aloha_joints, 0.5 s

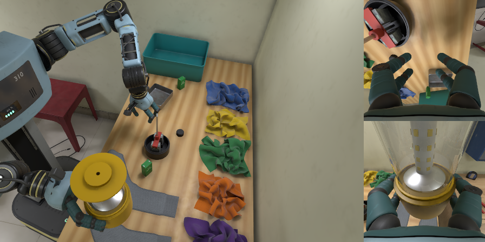R joints 61 64 -53 128 29 -53 147, 583 -180 277, 93 25 -26, 26 -97 -1, 97, tips 19 -56 131, 19 58 131, -19 57 132, -19 -56 131. L joints 119 47 -119 109 97 -86 48, 462 233 119, 4 20 -98, -99 15 -1, 49, tips 19 32 131, 19 -33 131, -19 -32 131, -19 33 131. Torso joints 620. Base. Camera 796 -346 847, -19 63 -75, 92 38 8
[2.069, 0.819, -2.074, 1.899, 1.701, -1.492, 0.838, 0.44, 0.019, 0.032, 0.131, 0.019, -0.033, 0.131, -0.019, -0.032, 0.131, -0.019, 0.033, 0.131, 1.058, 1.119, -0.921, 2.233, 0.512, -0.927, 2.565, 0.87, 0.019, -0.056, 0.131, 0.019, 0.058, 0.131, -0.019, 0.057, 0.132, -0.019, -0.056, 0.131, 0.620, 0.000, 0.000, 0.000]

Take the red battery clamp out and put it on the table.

[2.027, 0.739, -2.015, 1.967, 1.530, -1.326, 0.020, 0.44, 0.019, 0.032, 0.131, 0.019, -0.033, 0.131, -0.019, -0.033, 0.131, -0.019, 0.033, 0.131, 1.059, 1.119, -0.921, 2.234, 0.513, -0.929, 2.564, 0.74, 0.019, -0.021, 0.131, 0.018, 0.011, 0.129, -0.020, 0.013, 0.130, -0.020, -0.014, 0.129, 0.620, 0.000, 0.000, 0.000]
